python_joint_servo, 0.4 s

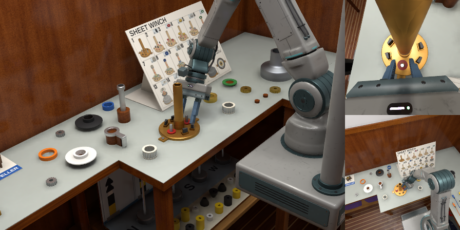R joints 3 28 3 125 43 43 41, 443 105 26, -10 49 -87, 98 21 1, 35. Torso joints 492. Base. Camera -462 1132 806, 60 -64 -49, -74 -67 -4
arm.servo_j([0.061, 0.483, 0.058, 2.179, 0.751, 0.751, 0.717])
arm.gripper.move(0.035)
torso.move(0.492)
base.move(0.000, 0.000, 0.000)

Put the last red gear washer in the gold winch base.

arm.servo_j([0.091, 0.442, 0.025, 2.165, 0.702, 0.821, 0.724])
